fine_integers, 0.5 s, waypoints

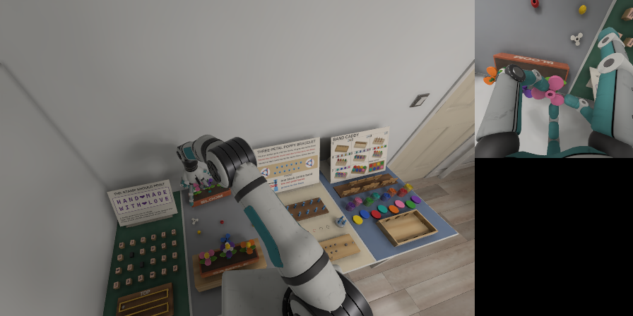R 616 364 182, 0 0 -100, 42 91 0, 35, tips 0 -25 132, 98 -32 140, 15 20 132, -15 21 132, -98 -31 140. Base. Camera 23 185 1009, 69 -4 -72, -5 -100 0
61630,36392,18196,-6768,-30663,52,3497,0,-2503,13248,9833,-3194,14001,1531,2039,13234,-1546,2083,13235,-9772,-3137,14020,0,0,0

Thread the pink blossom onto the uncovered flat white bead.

64649,39984,17342,-3135,-31221,-49,2015,0,-2314,13136,9881,-3201,13963,1360,1822,13095,-1354,1841,13108,-9850,-3168,14007,2,-1,0
